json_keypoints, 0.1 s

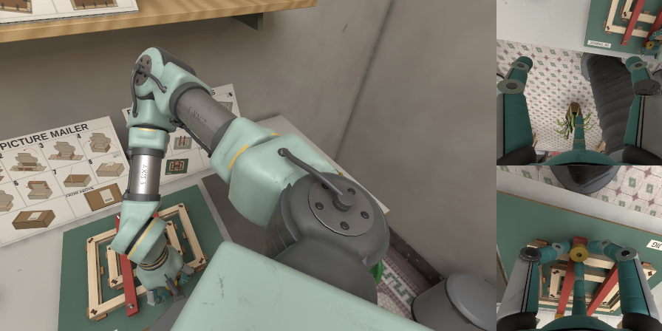R 320 -185 74, 0 0 -100, 81 59 0, 35, tips 0 -25 147, 22 13 146, -22 13 147. L 444 86 345, 0 0 -100, 0 -100 0, 142, tips 0 82 147, 71 -41 147, -71 -41 147. Base. Head -65 44. Camera 61 -75 686, 30 -65 -70, -91 -42 0
{"right": {"points": [319.4, -185.0, 194.5, 297.6, -201.3, 74.5, 341.8, -169.0, 74.5], "thumb": [0.0, -25.3, 146.8], "index": [22.1, 12.8, 146.4], "middle": [-21.8, 12.8, 146.8]}, "left": {"points": [444.2, 85.7, 465.3, 444.0, 4.8, 345.2, 443.9, 166.9, 345.3], "thumb": [0.0, 82.0, 146.6], "index": [71.1, -41.0, 146.5], "middle": [-71.1, -41.0, 146.5]}, "base": [0.0, 0.0, 0.000], "head": [-1.141, 0.772]}

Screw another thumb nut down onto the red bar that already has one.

{"right": {"points": [320.0, -184.7, 194.3, 301.9, -197.7, 74.3, 338.3, -171.9, 74.3], "thumb": [0.0, -20.4, 146.8], "index": [18.1, 10.9, 146.4], "middle": [-16.9, 9.9, 146.8]}, "left": {"points": [444.2, 85.7, 465.4, 443.9, 4.7, 345.3, 443.8, 166.8, 345.4]}, "base": [0.1, -0.1, 0.000]}
